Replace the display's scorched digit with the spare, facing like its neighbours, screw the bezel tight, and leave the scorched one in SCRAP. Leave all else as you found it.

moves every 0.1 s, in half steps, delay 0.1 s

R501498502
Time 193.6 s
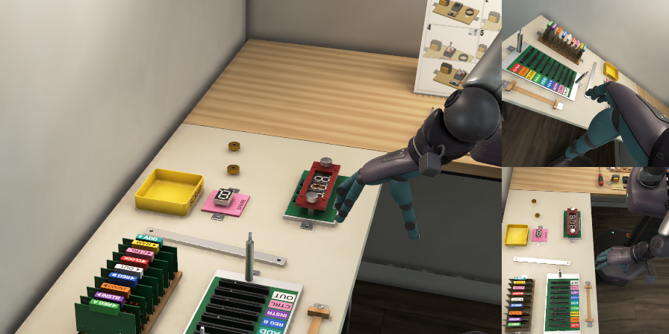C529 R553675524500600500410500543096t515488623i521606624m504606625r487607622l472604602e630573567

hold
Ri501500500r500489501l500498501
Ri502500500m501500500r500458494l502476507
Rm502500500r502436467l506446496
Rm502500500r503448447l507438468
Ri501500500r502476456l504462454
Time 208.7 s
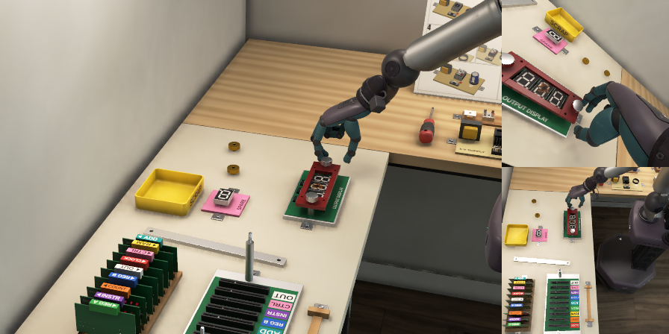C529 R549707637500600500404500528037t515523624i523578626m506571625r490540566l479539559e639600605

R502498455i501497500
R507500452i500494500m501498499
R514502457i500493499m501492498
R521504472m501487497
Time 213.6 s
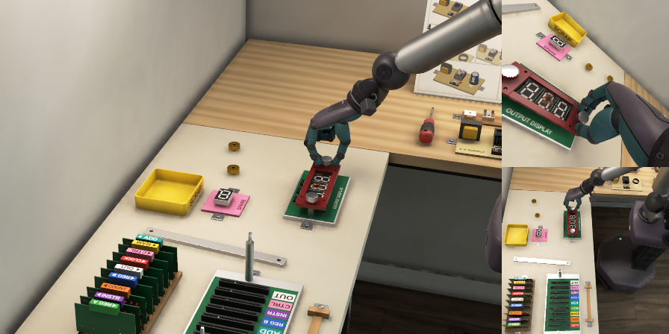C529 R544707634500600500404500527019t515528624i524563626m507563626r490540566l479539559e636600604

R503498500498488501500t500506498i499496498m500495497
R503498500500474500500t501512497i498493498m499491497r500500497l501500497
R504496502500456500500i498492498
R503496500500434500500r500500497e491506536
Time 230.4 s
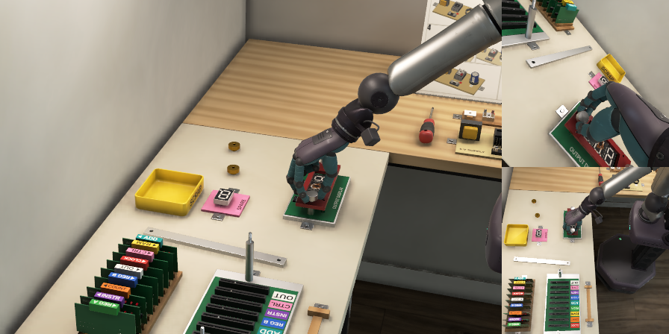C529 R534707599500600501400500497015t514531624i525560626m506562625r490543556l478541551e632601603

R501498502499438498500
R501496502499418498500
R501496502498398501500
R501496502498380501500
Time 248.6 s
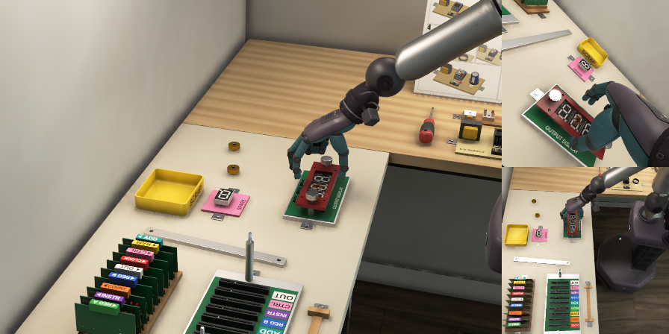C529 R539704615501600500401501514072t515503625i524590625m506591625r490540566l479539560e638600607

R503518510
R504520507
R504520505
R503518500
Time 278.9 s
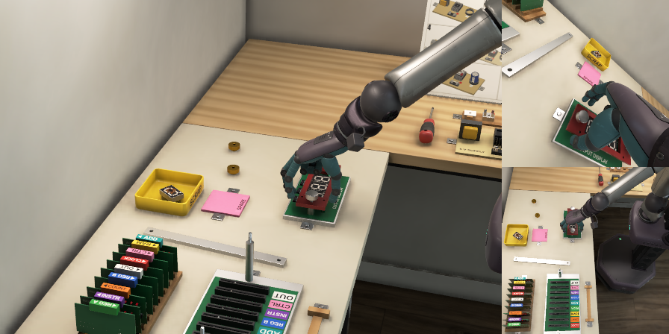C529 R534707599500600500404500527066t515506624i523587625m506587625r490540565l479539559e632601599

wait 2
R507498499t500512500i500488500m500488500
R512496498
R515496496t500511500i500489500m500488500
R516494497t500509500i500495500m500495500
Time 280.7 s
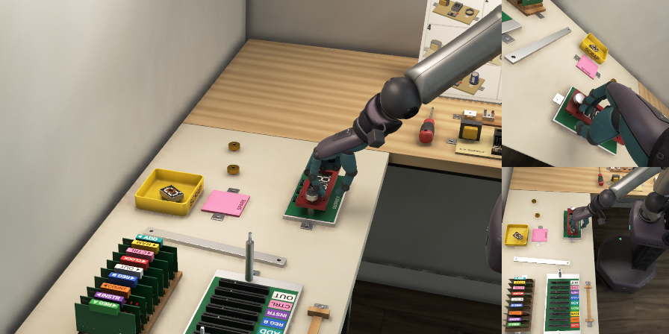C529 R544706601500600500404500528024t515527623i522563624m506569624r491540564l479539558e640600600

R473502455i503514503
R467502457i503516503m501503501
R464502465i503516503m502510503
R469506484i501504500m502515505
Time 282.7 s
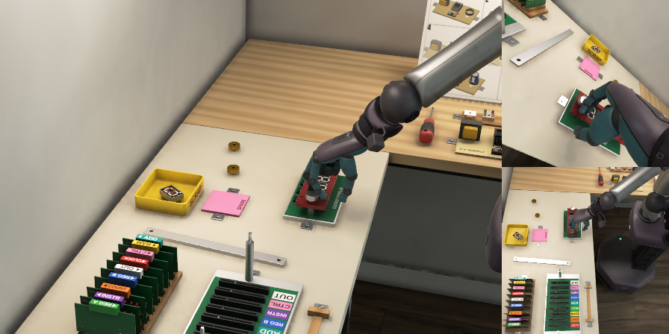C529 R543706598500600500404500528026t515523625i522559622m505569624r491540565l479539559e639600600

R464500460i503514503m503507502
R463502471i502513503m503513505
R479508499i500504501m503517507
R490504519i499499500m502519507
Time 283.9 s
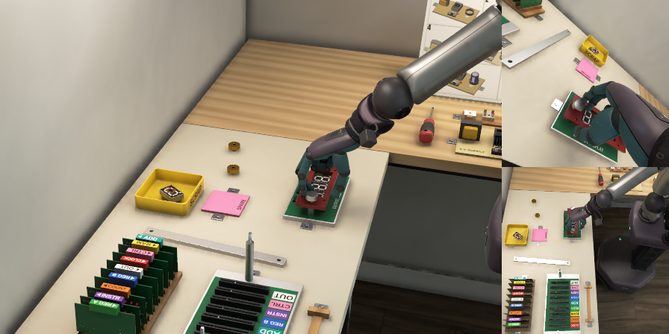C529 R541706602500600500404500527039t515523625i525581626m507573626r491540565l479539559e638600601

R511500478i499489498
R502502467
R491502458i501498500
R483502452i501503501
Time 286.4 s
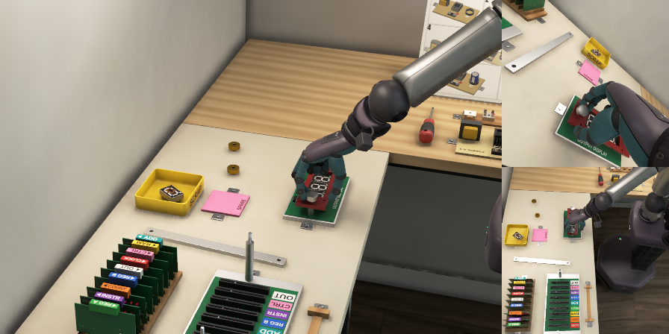C529 R538707599500600500404500527037t515523625i525578627m506573626r491540565l479539559e636600600

R531502516i497487498
R524502498i498484498
R513502481i499485497
R503502469i500491498
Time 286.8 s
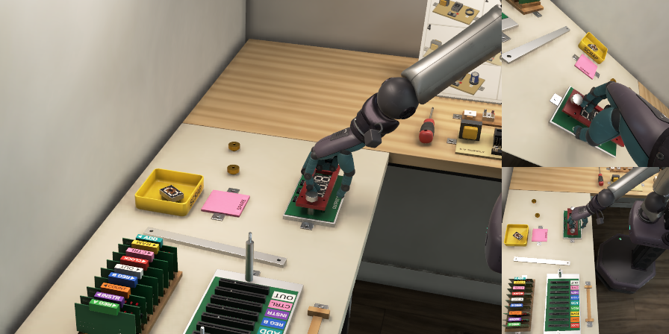C529 R543707603500600500404500528034t515523625i523572625m506571625r491540565l479539559e639600601

R491502458i501497499
R483502454i502502501
R476502458i502506502
R469500456i502509503
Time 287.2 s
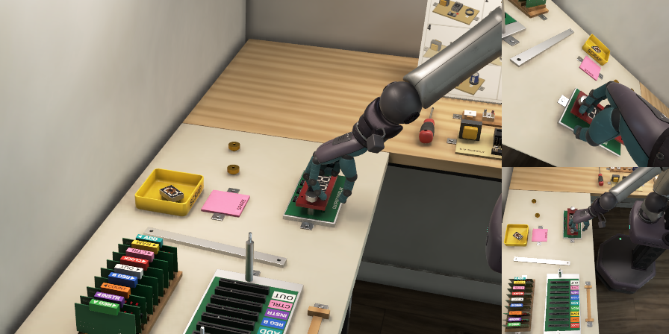C529 R543707598500600501404500528026t515523625i522559622m505569625r491540565l479539559e639600600

R466500458i502512503
R462500464i502515504m504509503
R473508489m504516505
R486506517i500502500m503519506
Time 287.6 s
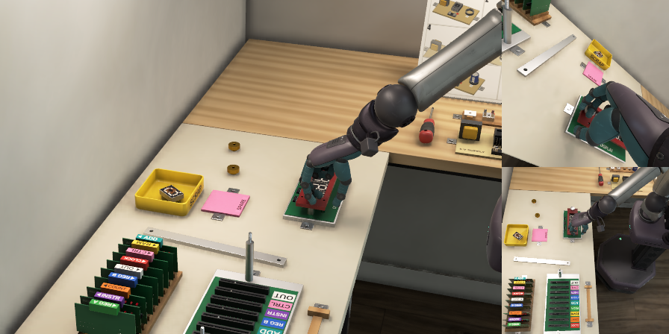C529 R539706592499600500404499528026t515523625i524569625m505558620r491540565l479539559e635601598

R501502536m502515504
R507498541
R498498533m500502501
R482500522500496500500m499498500
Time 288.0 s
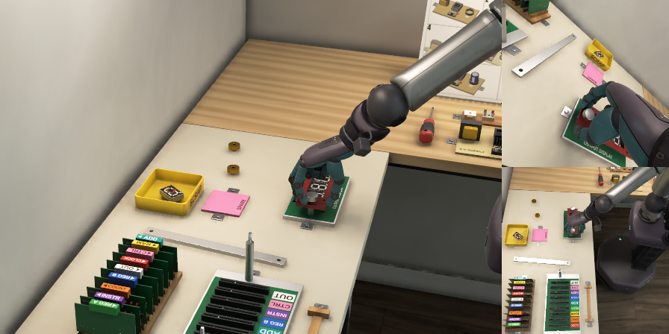C529 R537707596500600500404500527037t515523625i524571625m509579627r491540565l479539559e634601599

R480502511500480500500i499499500m498493498
R488502505500462500500m498493498
R498500504500448500500m499494499
R501498504498442501500
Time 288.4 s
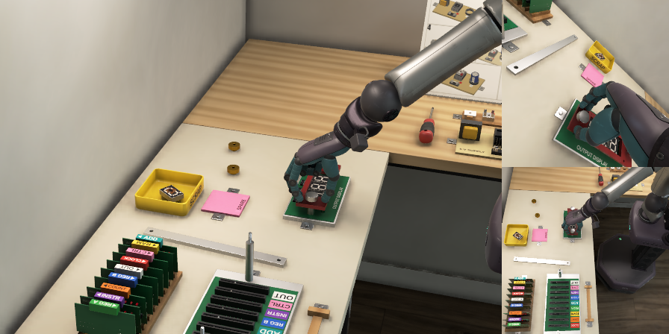C529 R535707599501600500402501518035t515523625i524571625m507574626r491540565l479539559e632601602

R501496502498438501500m500499500e495508576
R501498502498434501500
R500498500500432500500
R501498502498428501500
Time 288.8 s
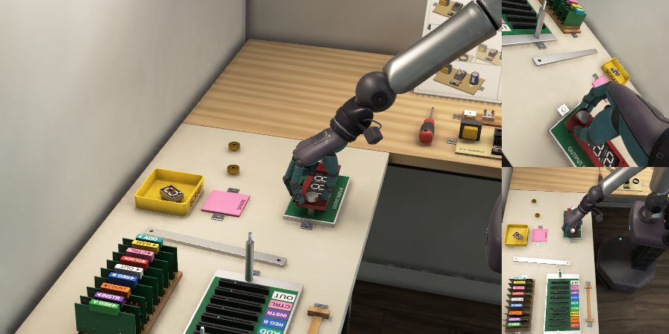C529 R534708599501600500401501483033t515523625i524571625m507571626r491540565l479539559e631602614

R501496502498414501500e475542621
R503496500498392501500
R501496502498376501500
R501498502498368501500
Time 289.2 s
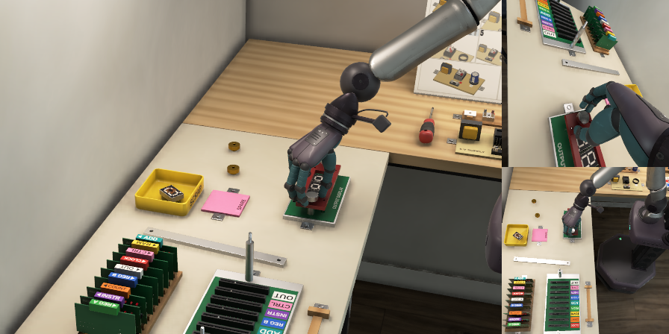C529 R534707599501600500421501439033t515523625i524571625m506571625r491540565l479539559e627609634

R503500503498366501500
R503502503498364501500
R503502503500364500500
R501502502500364500500
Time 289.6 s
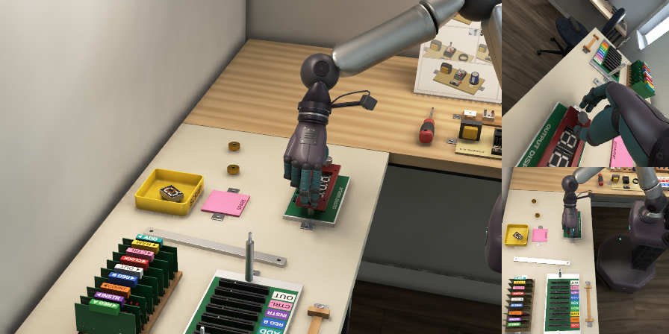C529 R534707599500600500487500401033t515523625i523571625m507571625r491540565l479539559e614625651

R503502500502364499500
R503502500502364499500
R503502500503366497500
R502502499504366499500
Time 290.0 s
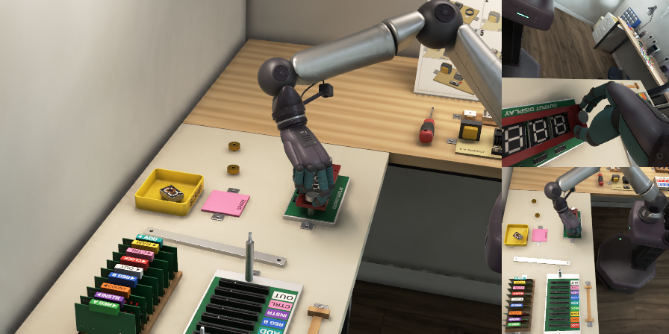C529 R534707599499600499562500421033t515523625i523571625m506571625r491540565l479539559e596639649

R503502497503364500500
R503500497503366500500e457494413
R502498499503396500500e479476424
R502498499504438499500
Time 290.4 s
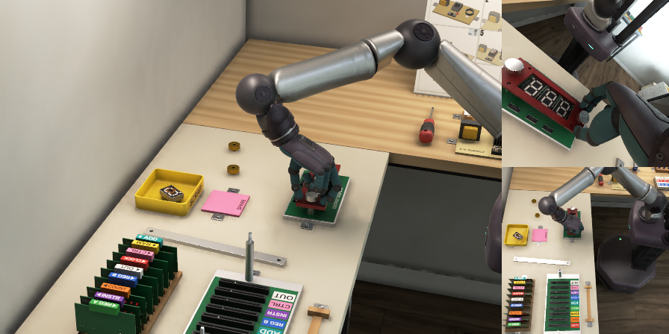C529 R534708599500600498599500488033t515523625i523571625m506571625r491540565l479539559e585644638

hold
hold
hold
R503498500
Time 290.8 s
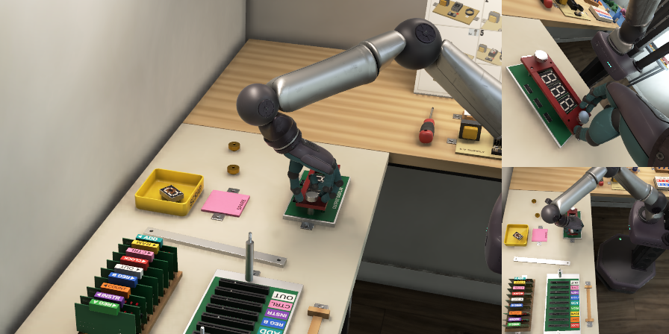C529 R534708599501600500599499515033t515523625i523571625m506571625r491540565l479539559e584641631

Rt500506500i500496500m500495500
hold
R503498500500502500500i500496500m500494500
Rt500505500i500496500m500494500
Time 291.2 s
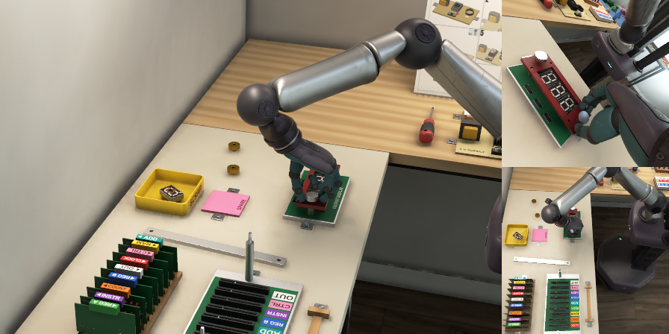C529 R534708599501600500599499515024t515528625i523567625m506567625r491540565l479539559e584641631

R503500500500504500500t500505500i500496500m500495500
Rt499500500i500496500m500494500
R503500500498504501500i500496500m500499499
R501500502498506501500i500495500m500500499
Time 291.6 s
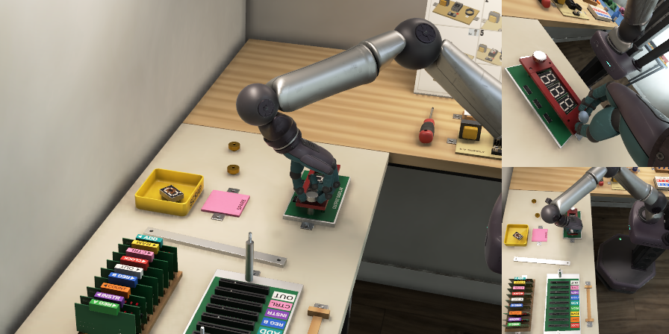C529 R534707599501600500599499513019t515528625i524563625m507562626r491540565l479539559e584641631

R501500502500514500500t500504499i500499500m500498499
R501498502500530500500t501510498i500498499m499494499l500500499
R501498502501554502500t502516496i499495498m499490497r500500497l500500497
R503500500501590502500i499494498
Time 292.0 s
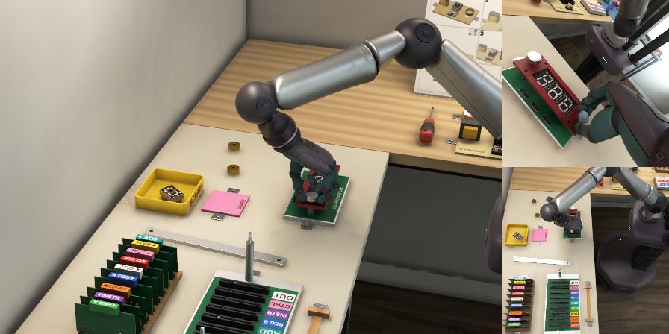C529 R534708599501600500600500502017t515530625i524562625m506562626r491540565l479539559e584641632

R503500500500620500500t501513496m500492497
R503498500500640500500t501514496i499494498r499500497l501501498
R501498502498646501500t502516495i499493498m500491497l501501498
R503498500498648501500t502518494m500490496r500500497l501501498
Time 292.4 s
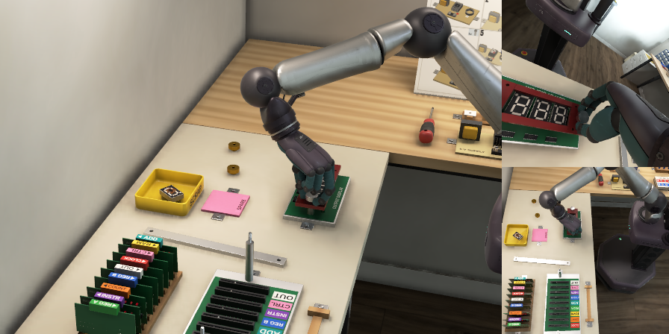C529 R534708599500600501579501439016t515530625i524561625m506561626r490540561l479540556e590638639

R503498500498650501500i498493497r500501497l500500498
R503498500498650501500l500500498
R503498500498650501500r500501498l500500498
R503498500498650501500
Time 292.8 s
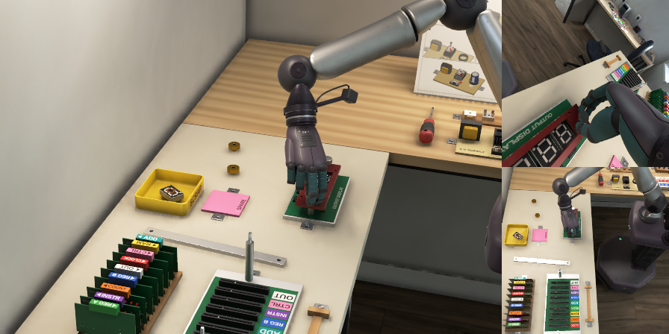C529 R534708599500600501504501400016t515530624i524561625m507561626r490541558l479540553e607626646

R503498500498648501500i499493498m499491496r500501498l500501498
R504500502500642500500
R504500502501632502500
R504500502501612502500t504518494r499502499l500501500
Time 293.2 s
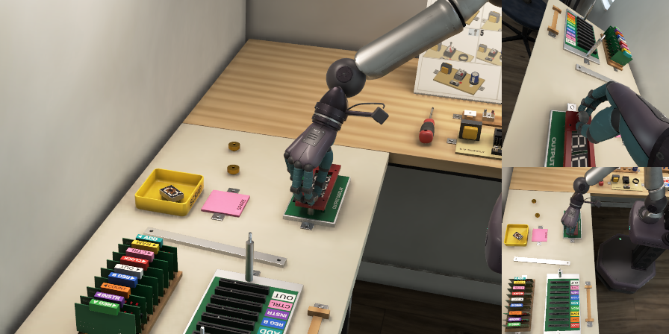C529 R534708599501600500427501431016t514530624i524561625m506561625r490541556l478541551e624611635

R504500502501588502500
R503500500501572502500
R503500500501564502500e514482416
R504498499501562502500
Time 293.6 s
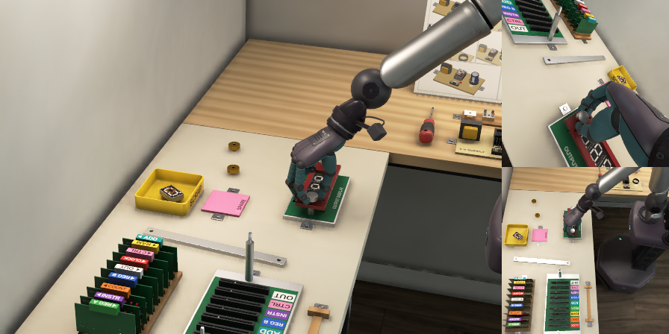C529 R534708599501600500402501478016t515530624i524561625m506561625r490543556l478542551e630603616

R503498500501560502500e508492428
R503498500500560500500
R503498500500560500500
R503498500501560502500
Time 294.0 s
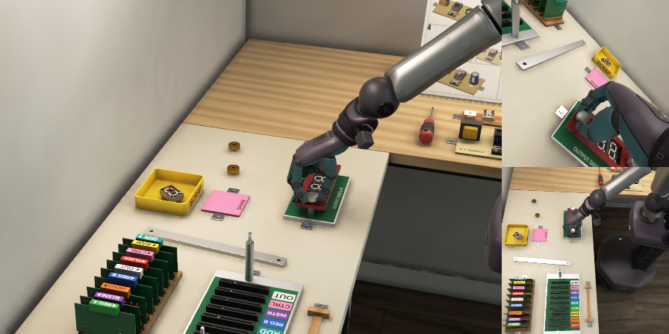C529 R534708599501600499401501513016t515530624i524561625m506561625r490543556l478542551e631601603

R503498500503556500500
R503498500503538500500
hold
hold
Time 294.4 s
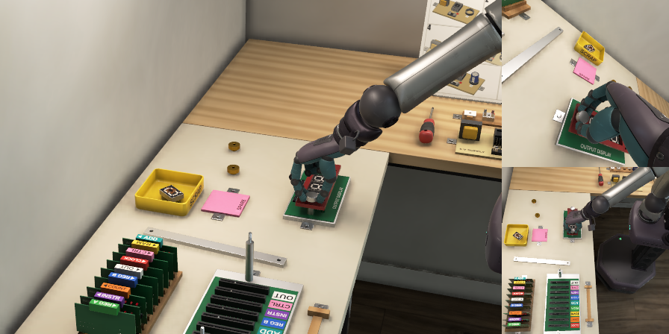C529 R534708599500600500409500541016t515530624i524561625m506561625r490543556l478542551e631602594

hold
Rt502514496i498494498m500492497
R502498499500502500500t502512497m500493498
R502498499500526500500
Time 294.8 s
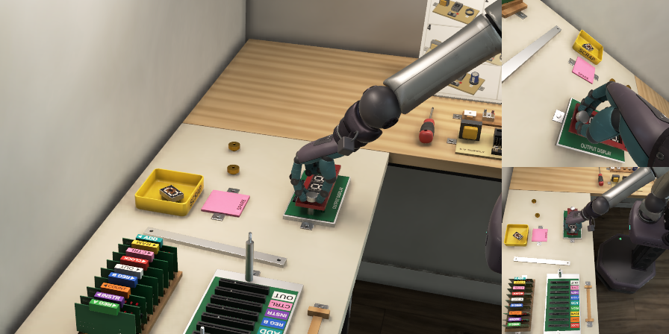C529 R534708599500600500409500542016t515530624i524562625m506561625r490543556l478542551e631602593

R503498500500560500500
R503498500500588500500t502514496
R503498500500604500500t502515496i499493498m500492497
R503498500501608502500t502517495i499492498m499491496
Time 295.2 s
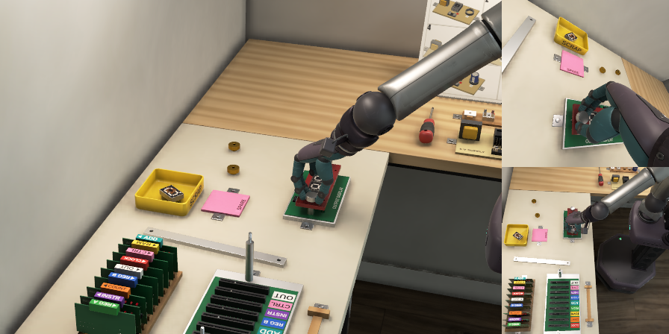C529 R534708599500600500428501570016t515530624i523562625m506561626r490543556l478542551e628603589

R503498500500610500500t503518494
R503498500500584500500
R503498500500550500500
Rt503518495
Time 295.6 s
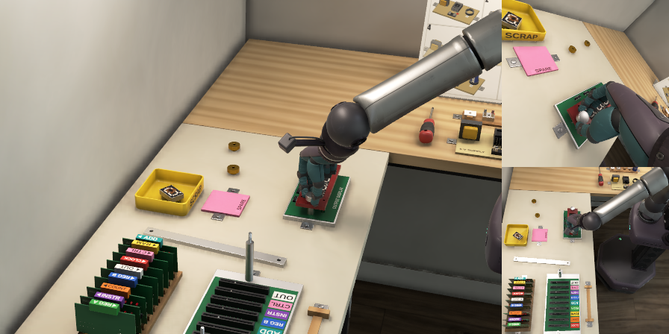C529 R534708599500600500477500597016t515530624i524561625m506561625r490543556l478542551e619609579

hold
Rt502514496i499493497m500493497
Rt502512497i499494498
R501498502500510500500
R501498502500542500500e468520490
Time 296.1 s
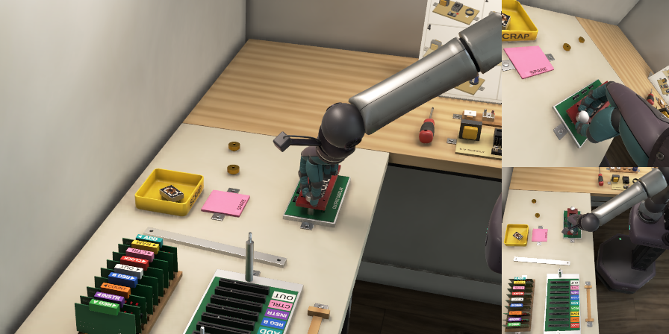C529 R534708599500600500482500598016t515530625i524562625m506561625r490543556l478542551e618610578

R501498502500576500500
R501498502500600500500t501514496
R503498500500608500500t502515495i499493497
R503498500500608500500t502517495m500492497
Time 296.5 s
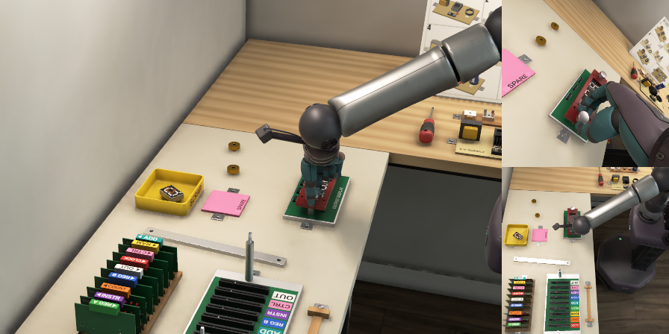C529 R534708599500600500524500597016t515530625i524561625m506561625r490543556l478542551e611614575

R503498500500598500500t503518494i498492497m500491496
R501498502499566498500
R503498500499534498500
hold
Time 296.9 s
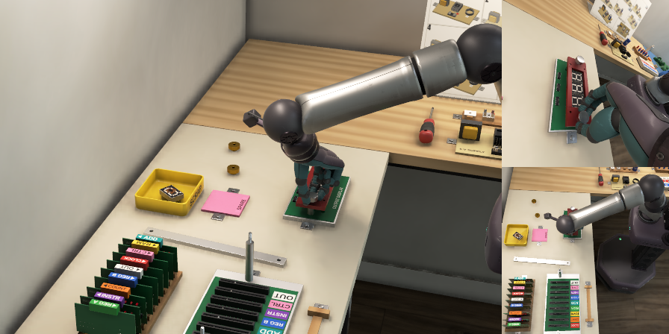C529 R534708599500600500568500573016t515530624i523562625m506561625r490543556l478542551e600623574

R503498500
hold
R501498502500502500500t502513496i499493498m500493497
R501498502501536502500t501512497i499494499m500494498
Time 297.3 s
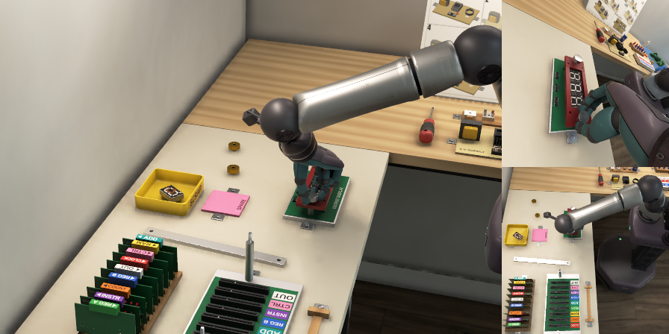C529 R534708599501600500570500571016t515530624i523562625m506561625r490543556l478542551e599624574

R501498502501582502500
R501498502500618500500
R503498500500630500500m500493497
R503498500498614501500t503515496i499492497m500492497e462528529
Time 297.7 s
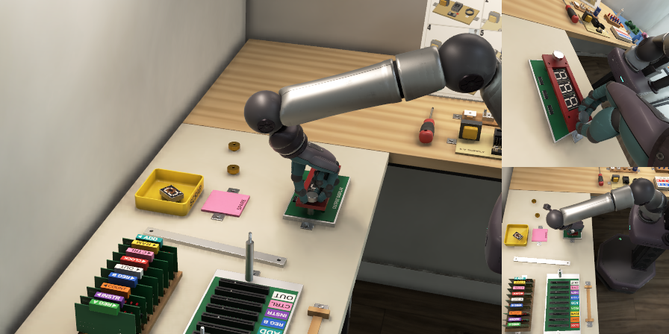C529 R534708599500600500595500532016t514530624i523562625m506562626r490543556l478542551e593628576

R503498500498574501500t503517495m500491496
Rt503518495i499491497
Rt503516495i498492497
Rt503512497i498494498m500493498
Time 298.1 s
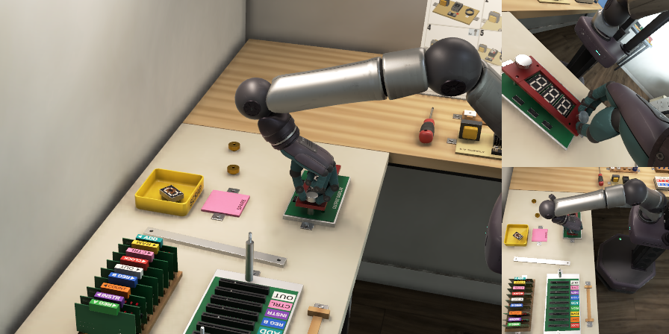C529 R534708599500600500600500491016t515530624i524561625m506561626r490543556l478542551e588631579

hold
hold
hold
R501498502500492500500t501511497i499495498m500495498
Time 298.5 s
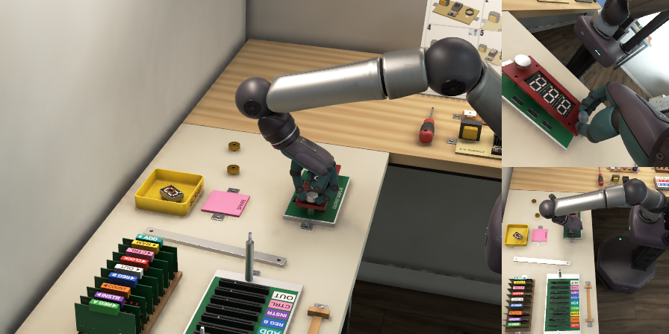C529 R534708599500600500600500491016t515530625i523562625m506561626r490543556l478542551e588631580

R501498502500478500500t500505499i500498499m500498499
R501500502500442500500t500499500i500501500m500501500
R501500502500406500500t500497500i500502500m500503500
R503500500500380500500t499495500i500504500m500505500
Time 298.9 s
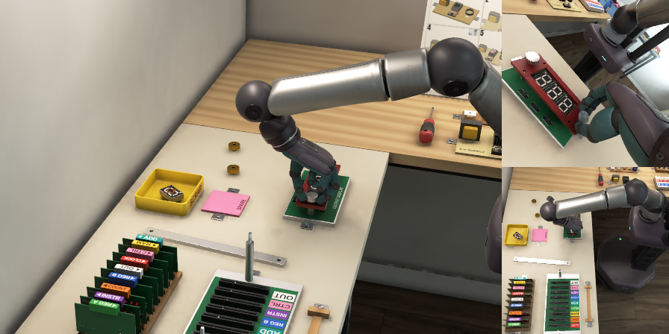C529 R534708599500600499599500510019t516529625i523563625m506562626r490543556l478542551e589631578

R503500500500370500500t499492500i500509500m500511500r500498504l501498502
R503498500503366500500t499492499i500507500m500510499r500499503l500499503
R503498500503366500500t499495499i500504500m500509499r500498507l501498505
R503498500503364500500t499500500m500505500l500500504
